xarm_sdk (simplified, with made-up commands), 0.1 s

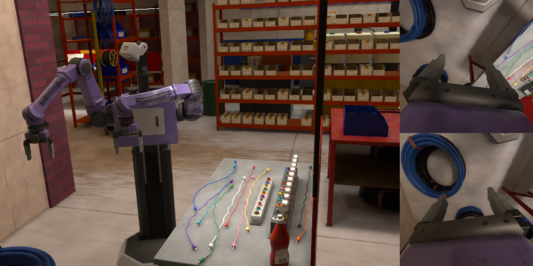R 380 -476 254, 0 0 -100, 0 100 0, 94. L 469 -54 288, 0 0 -100, 0 100 0, 94. Base. Camera 2183 179 859, -96 5 -29, 6 100 -5
right.set_servo_cartesian([380.5, -475.6, 253.6, 179.9, 0.1, 180.0])
right.set_gripper_position(850)
left.set_servo_cartesian([468.5, -54.2, 288.0, 179.9, 0.0, -179.9])
left.set_gripper_position(850)
base.move(0.0, 0.0, 0.0)

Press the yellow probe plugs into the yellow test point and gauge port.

right.set_servo_cartesian([381.8, -474.1, 254.4, 180.0, 0.1, 179.9])
left.set_servo_cartesian([468.6, -53.8, 288.0, 180.0, 0.0, -180.0])
base.move(3.9, 0.0, -0.2)
